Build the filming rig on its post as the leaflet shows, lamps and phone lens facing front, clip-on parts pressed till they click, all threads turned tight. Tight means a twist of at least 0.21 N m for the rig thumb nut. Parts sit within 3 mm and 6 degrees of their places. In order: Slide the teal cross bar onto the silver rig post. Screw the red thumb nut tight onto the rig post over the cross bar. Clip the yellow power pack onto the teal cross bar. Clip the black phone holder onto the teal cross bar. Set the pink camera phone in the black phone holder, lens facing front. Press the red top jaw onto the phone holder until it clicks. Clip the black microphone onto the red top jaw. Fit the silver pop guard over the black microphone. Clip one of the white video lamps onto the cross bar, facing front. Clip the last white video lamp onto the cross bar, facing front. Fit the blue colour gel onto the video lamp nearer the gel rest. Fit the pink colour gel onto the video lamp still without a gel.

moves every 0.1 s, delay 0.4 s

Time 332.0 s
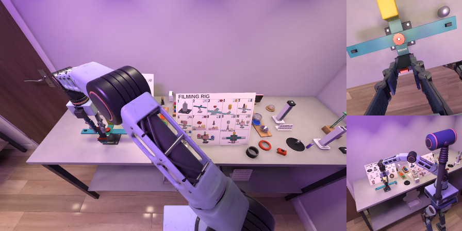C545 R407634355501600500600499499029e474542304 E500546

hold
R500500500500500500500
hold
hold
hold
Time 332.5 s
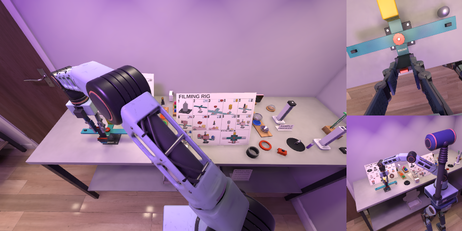C546 R408633355501600500600499499029e475541303 E500546

hold
R500500500500500500515
hold
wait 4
R500492500
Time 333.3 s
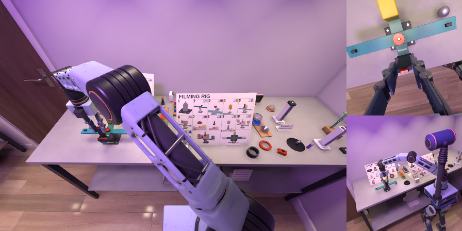C546 R408633355501600500600499499036e475541303 E500546

R500478499
R506468497
R517468494500502500500
R528477490500504500486
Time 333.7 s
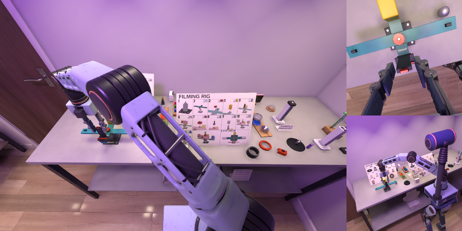C546 R408632354501600500600499499044e475541303 E500546

R538487487500506500500
R543495485500506499500
R545498485499506499500
R543499485499506500500
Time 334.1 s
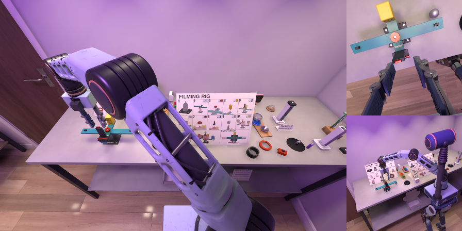C546 R413620353501600500600499497044e479535301 E500546

R540499486499506500500
R536499488500505499500
R531499490500503499500
R522499493499502499500
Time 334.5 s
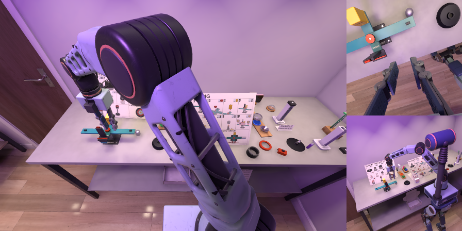C546 R432618346501600500599499488030e492520293 E500546

R510499497
hold
R499500500500500499500
hold
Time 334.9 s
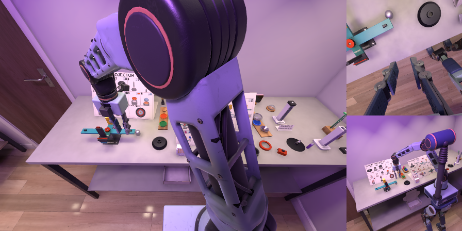C546 R447618341500600500598500481030e503512286 E500546

hold
hold
B500497500
B501493500
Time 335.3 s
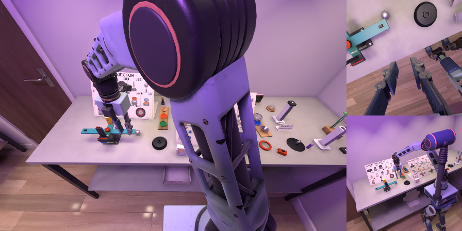C546 R448618341501600500598499481030e504511285 E500546

B502490500
B502487500
B502484500
B502481500
B503478500
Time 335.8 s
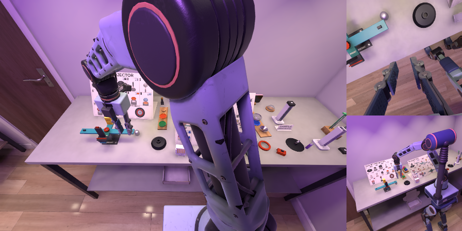C546 R448618341501600500598499481030e503511285 E500546

B504476500
B504473500
B504471500
B504468500
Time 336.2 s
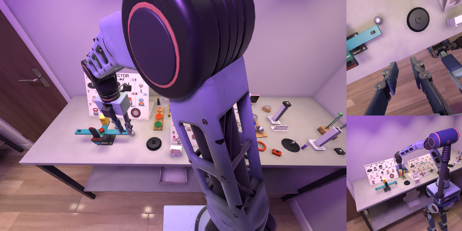C546 R448618341501600500598499481030e503511285 E500546

B504467500
B505466500
B505464500
B505463500
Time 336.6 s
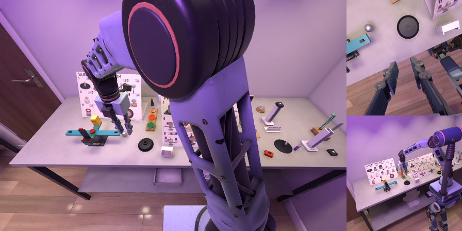C546 R448618341501600500598499481030e504511285 E500546

B505462500
B505461500
B506461500
B506461500
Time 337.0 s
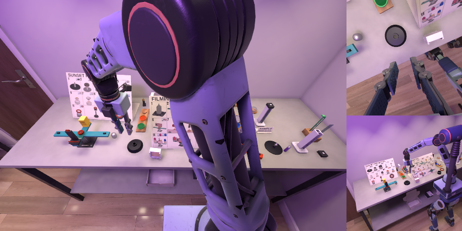C546 R448618341501600500598499481030e502511285 E500546

B505462500
B505462499
B505464499
B505464500
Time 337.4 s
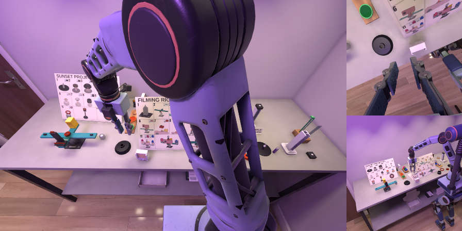C546 R448618341501600500598499481030e502511285 E500546

B505466500
B504468500
B504470500
B504472500
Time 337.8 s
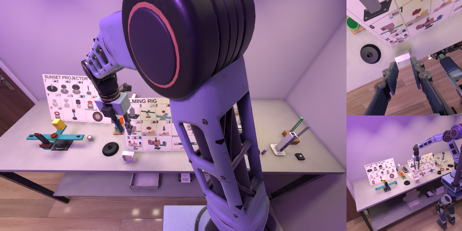C546 R448618341501600500598499481030e502511285 E500546

B504474500
B503476500
B503480500
B502482500
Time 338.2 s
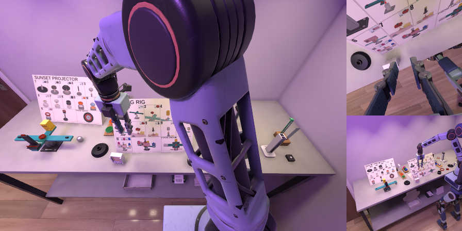C546 R448618341501600500598499481030e502511285 E500546

B502485500
B502489500
B501492500
B500495500
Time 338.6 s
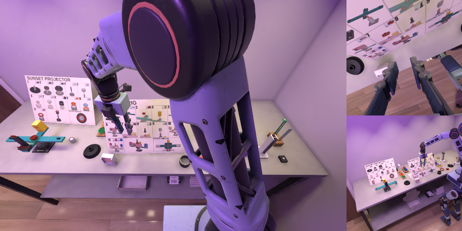C546 R448618341501600500598499481030e503511285 E500546

hold
hold
R501499502
R511490511500504500500
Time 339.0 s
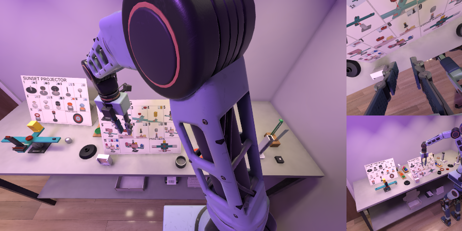C546 R448618341501600500598499481030e504511285 E500546

R522479522501508500500
R530471530501511500500
R534467535501513500500
R538468540501515500500
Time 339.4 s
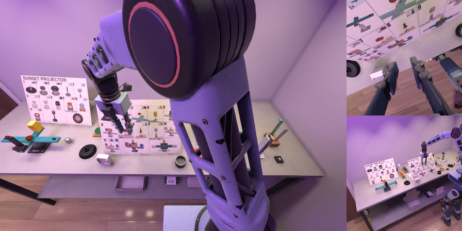C546 R449617342501600500598499480030e504511285 E500546

R542472542501516500500
R544480544501517500500
R544489545501518500500
R545496547501519500500
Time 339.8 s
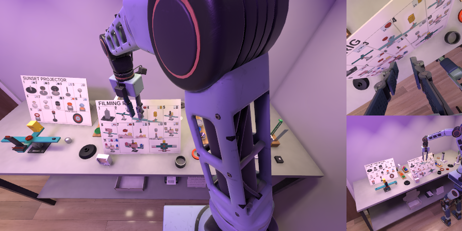C546 R462604356501600501593500463030e509509286 E500546

R546500548502519501500
R546505548502519501500
R545510546502519500500
R545517546502520500500
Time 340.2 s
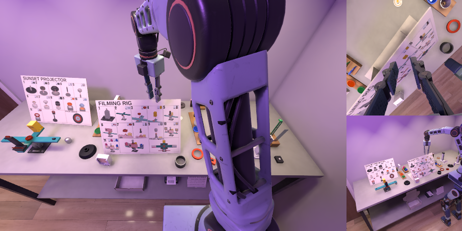C546 R481596376501600502580501440030e512511292 E500546

R542523544503519501500
R541528542503519501500
R539532541503518501500
R538534541502517502500
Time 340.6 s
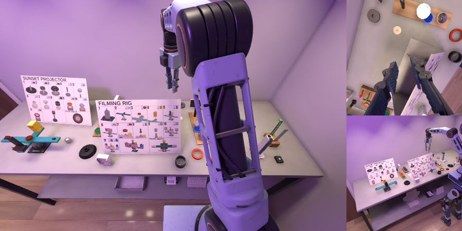C546 R501599397501600504559502419030e514518306 E500546

R539535541502517502500
R538537539503517501500
R534538536503515501500
R528539531502513501500
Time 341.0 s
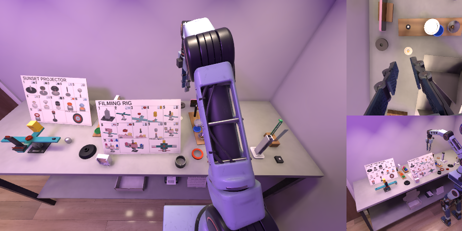C546 R518612415501600506533505406030e518530322 E500546

R523540525502511501500
R515538518502507501500
R509534511502503500500
R504528506
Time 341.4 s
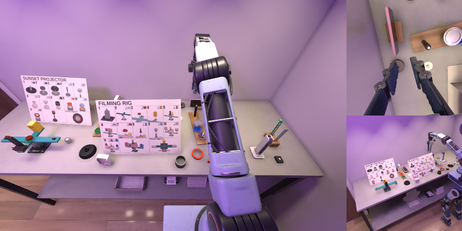C546 R534628431500600507510507401030e527550337 E500546

R500521503
R499512501
hold
hold
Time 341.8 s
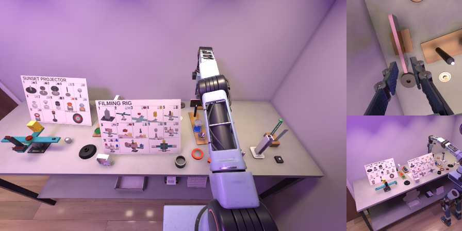C546 R540644438500600508501508400030e533568344 E500546

R500499500
R501502500
R501512500500501501500
R502521500499502501500
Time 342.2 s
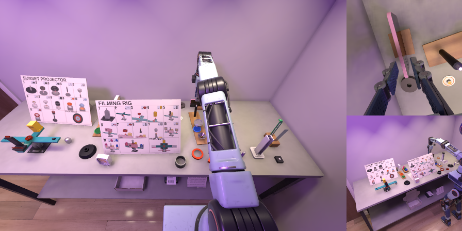C546 R540648438500600509501509400030e533570345 E500546

R501521501499501500500
R500515502
R499507501
hold
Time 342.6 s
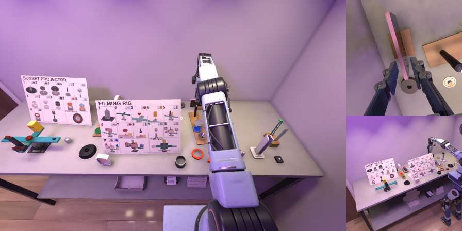C546 R541651438500600509500509400030e533571345 E500546

hold
R500499500500500500470
hold
hold
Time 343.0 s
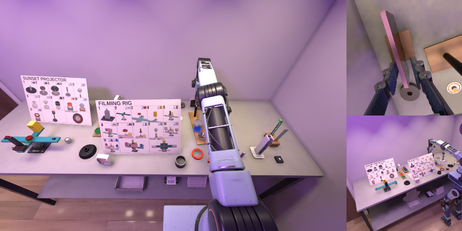C546 R541657439500600508499508400030e534576346 E500546

hold
hold
hold
hold
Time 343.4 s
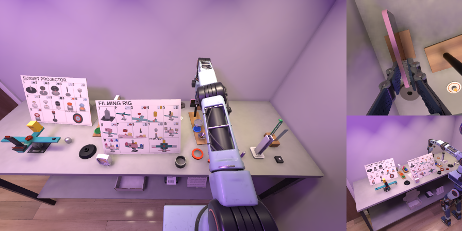C546 R541657439500600508499508400010e534576346 E500546

hold
R500495500
R500490500
R500484499
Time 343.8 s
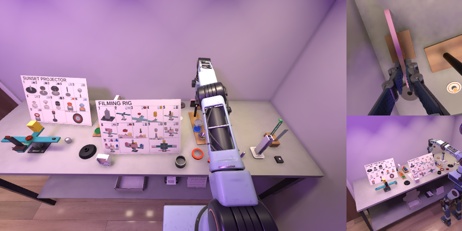C546 R541657439500600508499508400008e534576346 E500546

R500483498
R500488499
hold
hold
hold
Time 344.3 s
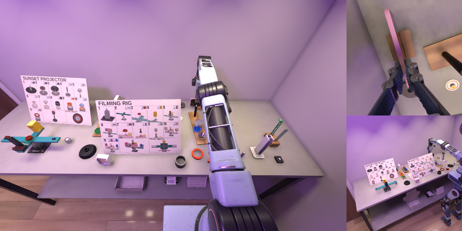C546 R541653438500600508499508400008e534574346 E500546

hold
R500483498
R499466496
R499454494
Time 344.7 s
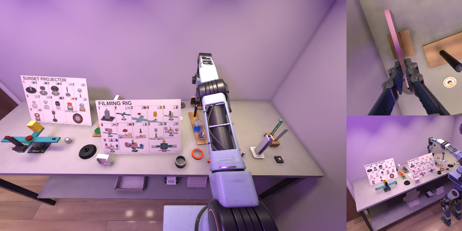C546 R541650438500600508499508400008e534573345 E500546

R498454492
R493455489500496500500
R486459484500492499500
R480469476500488499500
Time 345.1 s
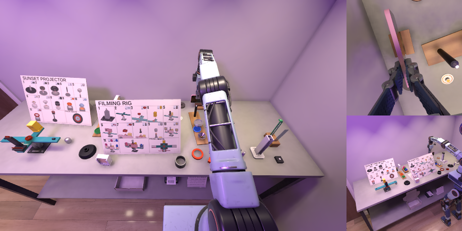C546 R540641437500600508499508400008e534565344 E500546

R477482468499485500500
R477491465499484500500
R477495467499485500500
R479498470499488499500
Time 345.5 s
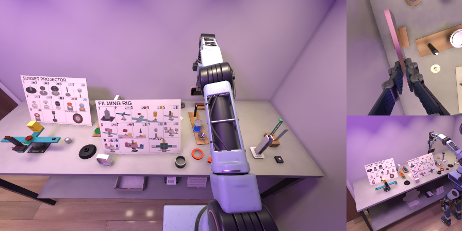C546 R537624433499600509505509401008e531554339 E500546

R483499474499491499500
R490499485499495500500
hold
R501500500
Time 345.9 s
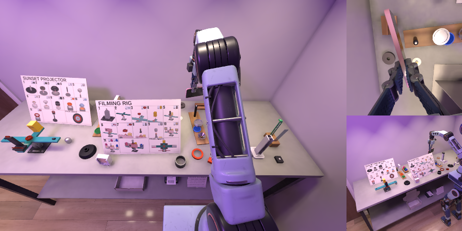C546 R528619419497600509528509404008e524534326 E500546

hold
hold
B500501500
B500503500
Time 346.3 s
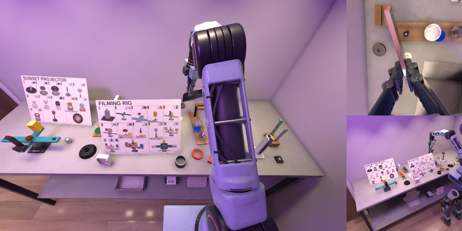C546 R523619411497600508536508407008e522528321 E500546

B500507500
B500510500
B500512500
B500514500
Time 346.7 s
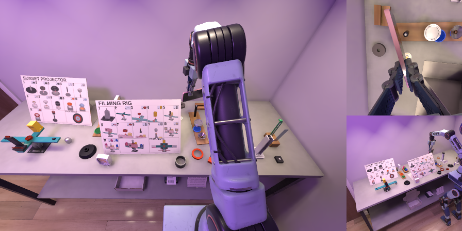C546 R523619411497600507536508407008e522528321 E500546

B500517500
B500519499
B500522499
B500524500
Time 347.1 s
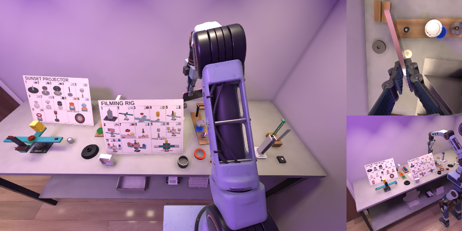C546 R523619411497600507536508407008e522528321 E500546

B499526500
B499528500
B500530500
B500531500
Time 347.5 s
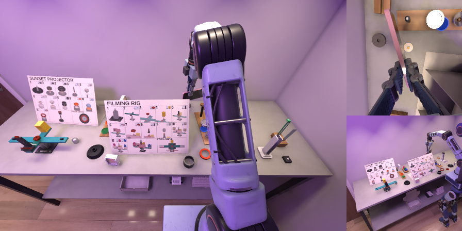C546 R523619411497600507536508407008e522528321 E500546

B500533499
B500534499
B500536499
B500537500
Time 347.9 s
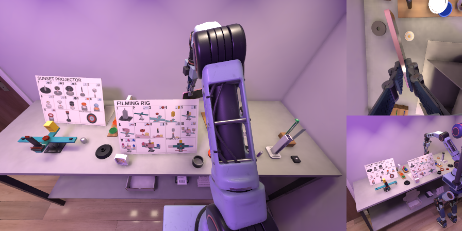C546 R523619411497600508536508407008e522528321 E500546

B500538500
B499538500
B499539499
B500539499
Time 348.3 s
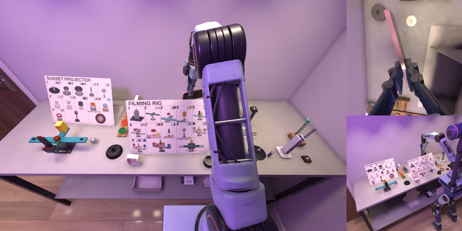C546 R523619411497600508536508407008e523528321 E500546

B500540499
B500539500
B500539500
B500538500
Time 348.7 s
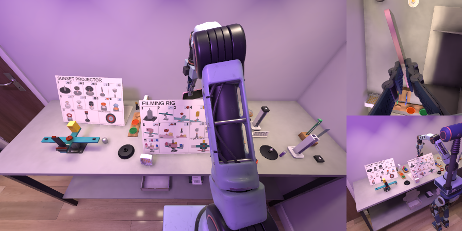C546 R523619411497600507536508407008e522528321 E500546

B499538499
B499538499
B500537499
B500536500
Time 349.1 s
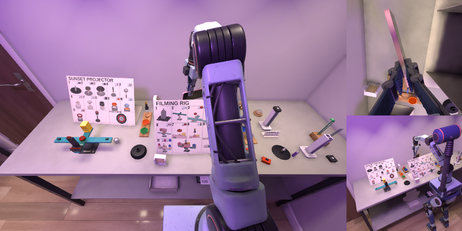C546 R523619411497600508536508407008e523528321 E500546

B500534500
B500533500
B500531499
B500529499
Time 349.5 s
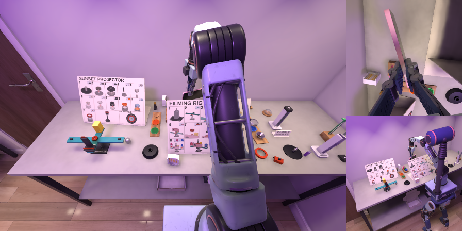C546 R523619411497600508536508407008e523528321 E500546

B500527500
B500526500
B499523500
B499521500
